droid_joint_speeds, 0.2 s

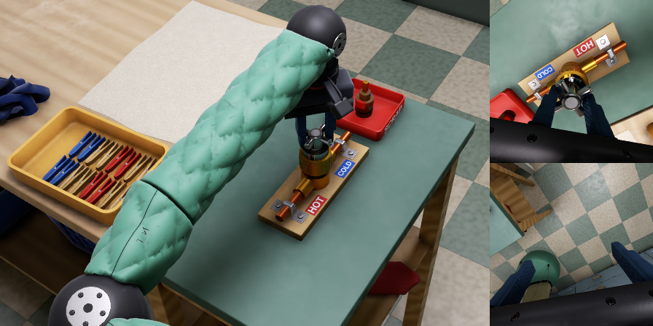R joints -14 123 23 94 122 -93 16, 674 -586 295, 0 0 -100, 0 -100 0, 110. L joints 99 24 -82 99 99 -100 -131, 735 -40 127, 0 0 -100, 46 89 0, 35. Torso joints 479. Base. Camera 125 490 943, 58 -36 -73, -60 -80 -8

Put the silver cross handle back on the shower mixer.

[0.00, 0.00, 0.00, 0.00, 0.00, 0.00, 0.00, 0.00, 0.00, 0.00, 0.00, 0.00, 0.00, 0.00, 0.00, 0.32, 0.000, 0.000, 0.000, 0.00]
